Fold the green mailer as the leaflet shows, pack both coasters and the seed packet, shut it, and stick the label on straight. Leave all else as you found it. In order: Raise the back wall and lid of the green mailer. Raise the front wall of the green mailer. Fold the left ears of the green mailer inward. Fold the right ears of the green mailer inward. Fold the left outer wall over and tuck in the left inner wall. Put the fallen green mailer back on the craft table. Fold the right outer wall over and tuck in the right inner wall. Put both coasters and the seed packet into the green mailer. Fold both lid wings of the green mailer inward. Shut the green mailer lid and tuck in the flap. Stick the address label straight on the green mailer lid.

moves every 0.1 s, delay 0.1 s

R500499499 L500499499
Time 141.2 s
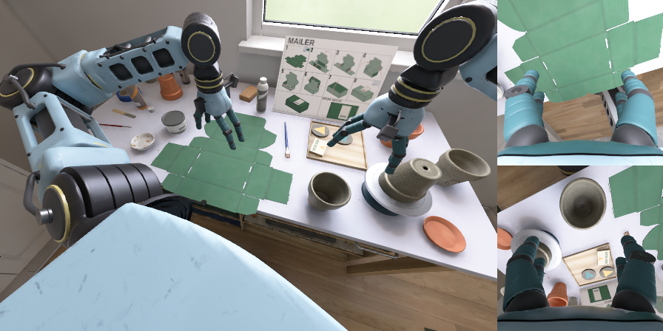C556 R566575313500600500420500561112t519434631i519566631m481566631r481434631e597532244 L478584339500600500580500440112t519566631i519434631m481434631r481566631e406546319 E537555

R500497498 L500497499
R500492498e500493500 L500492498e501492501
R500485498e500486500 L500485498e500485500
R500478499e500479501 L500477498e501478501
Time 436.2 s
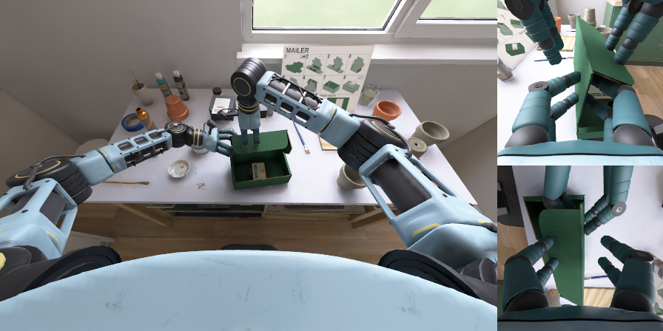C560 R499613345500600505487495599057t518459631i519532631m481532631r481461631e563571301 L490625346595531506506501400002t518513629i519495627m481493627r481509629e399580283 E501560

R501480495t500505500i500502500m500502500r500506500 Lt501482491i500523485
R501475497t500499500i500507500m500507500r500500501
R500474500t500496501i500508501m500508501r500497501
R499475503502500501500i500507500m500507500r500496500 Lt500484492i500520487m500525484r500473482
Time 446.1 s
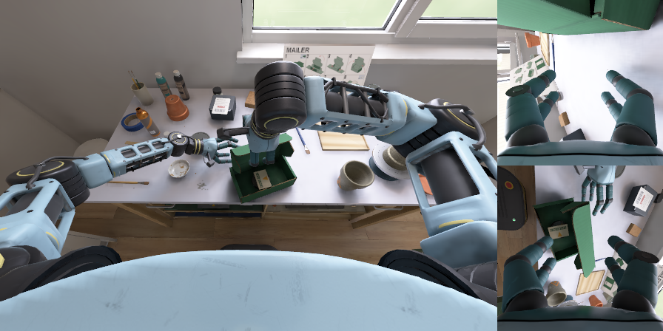C560 R507587318486593535481463591070t519457631i519544631m481545631r481456631e589559297 L479643350581552527455585473094t519556632i519446632m481446632r481554632e394578280 E501560

R539497510491491509500t500505500i500495500m500495500r500505500 L480487484486488493500t500532482i500465481m500465481r500535481
R538497509491491509500t500501500i500499500m500499500r500501500 L481490484485490491500t500522486
R537498509491491509500t500506500i500492500m500494500r500508500 L482492483484491491500i500489491
R537498509491491509500t500501500i500497500m500498500r500503500 L483492483484491491500
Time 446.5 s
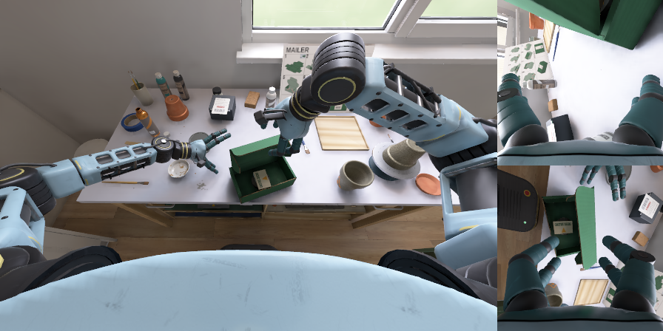C560 R519585321472594521474471592059t519463631i519539631m481538631r481461631e604562285 L470639345581550530468582452112t519593614i519408615m481408615r481592615e386574273 E501560

R537499510491491509500t500505499i500492499m500492499r500508499 L483492483483490491500
R537501510491492509500t500499500i500501500m500501500r500499500 L484493483483490491500
R536506511491498511500i500501500r500499500 L486494482483490491500
R535510511490504512500e518501474 L489496481484491490500
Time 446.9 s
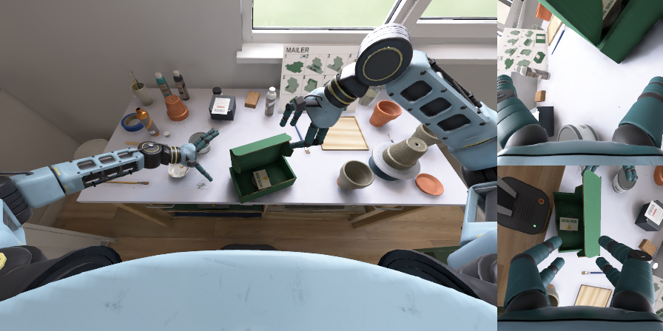C560 R533585325459591507467478592051t519466631i519534631m481533631r481467631e612563276 L464636339583547531485571432112t519595613i519407614m481406613r481594613e381570267 E501560

R534514511490508513500 L494499479484491490500
R533516511491510513500t500499500 L498501478484492490500
R532518511491511513500 L500503477483492490500
R532518512491511513500 L502503477483492490500
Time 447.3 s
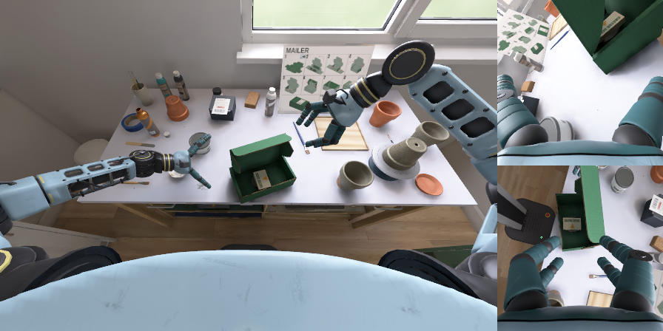C560 R544591329445583501480485597054t519465631i519535631m481536631r481465631e618564266 L462636332585543531501557418112t519595613i519408614m481406613r481594613e379570262 E501560

R531519512491511514500 L502504477483492490500
R531520511491511514500 L502505477483492490500
R527522511492510514500 L503505476483492490500
R523524512493508514500 L504505477484492490500
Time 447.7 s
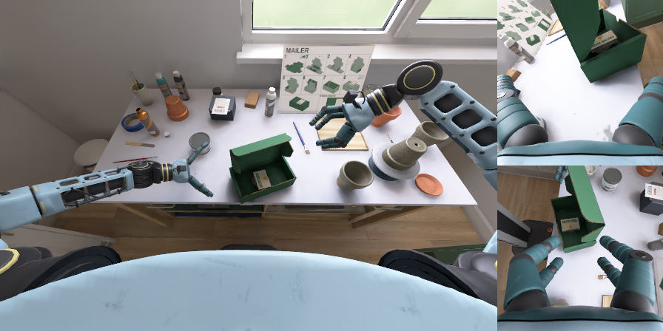C560 R556598333431572500495495600055t519464631i519535631m481536631r481465631e620565261 L463638323587539531517536408112t519595613i519408614m481406613r481594613e377570258 E501560

R515529513495505514500 L508507478484492491500
R508533513498502514500 L513511480485493492500
R503535513500501514500 L520516483487494493500
R502536512501501514500 L526519486489495494500
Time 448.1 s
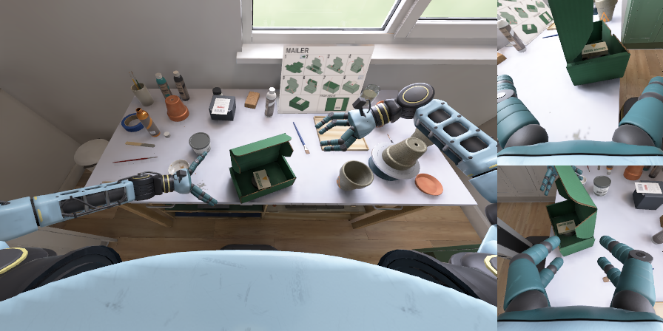C560 R561608339418558500500500600055t519464631i519535631m481536631r481465631e617572263 L466641316587536533529515405112t519595613i519408614m481406613r481594613e378573256 E501560

R501536512500501514500 L529521488490496495500
R500534511500500513500 L528520490491497496500
R500523508501500509500 L519514493494498497500
L509507496
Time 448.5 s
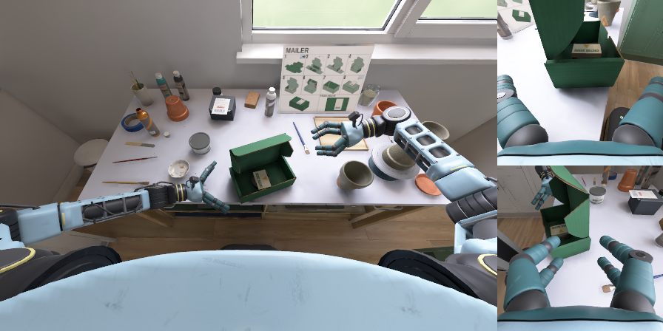C560 R561621343409542500501501600055t519464631i519535631m481536631r481465631e609581268 L476649312588534532534501406112t519595613i519408614m481406613r481594613e382581258 E501560

hold
hold
hold
hold
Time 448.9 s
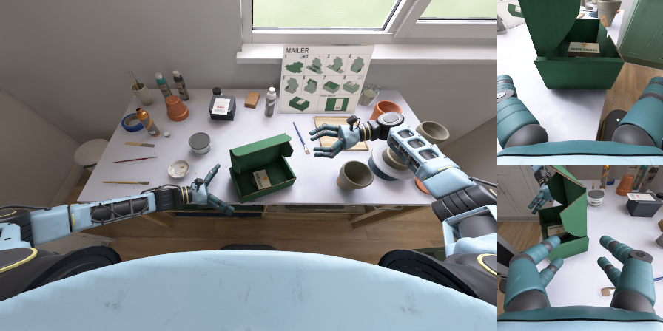C560 R561622344409541501501500600055t519464631i519535631m481536631r481465631e609582269 L478650312588534532535500406112t519595613i519408614m481406613r481594613e383582258 E501560

hold
R498499499
R498499499
hold
hold
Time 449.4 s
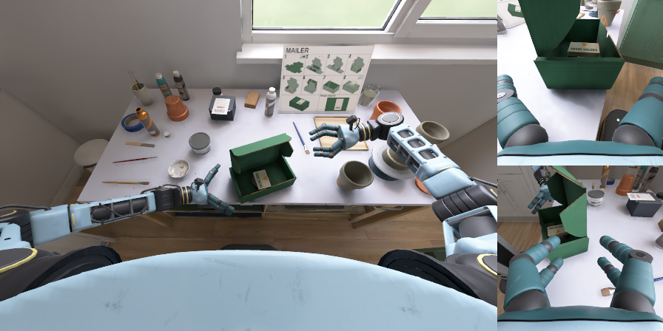C560 R561622344409541501501500600055t519464631i519535631m481536631r481465631e609582269 L478650312588534532535500406112t519595613i519408614m481406613r481594613e383582258 E501560

hold
L506501502501500498500
L512503504502500495500
L517504506502500495500
L518504506502500496500
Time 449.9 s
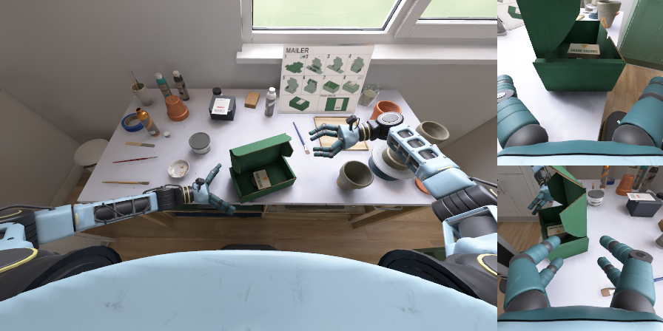C560 R561622344409541501501500600055t519464631i519535631m481536631r481465631e609582269 L480650313589531533534500406112t519595613i519408614m481406613r481594613e385585259 E501560

L518504506
L516503505
L511502503
hold
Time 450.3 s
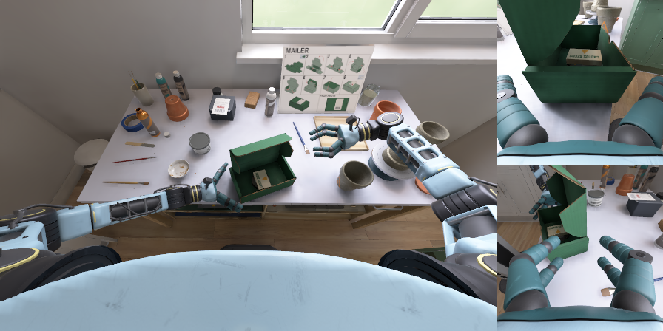C560 R560622344409541501501500600055t519464631i519535631m481536631r481465631e609582269 L487652315590528533534500406112t519595613i519408614m481406613r481594613e389590261 E501560

L501500500
Lt500493505i500507505m500507505r500493505
Lt500486509i500513509m500513509r500487509
Li500513509m500513509r500487509
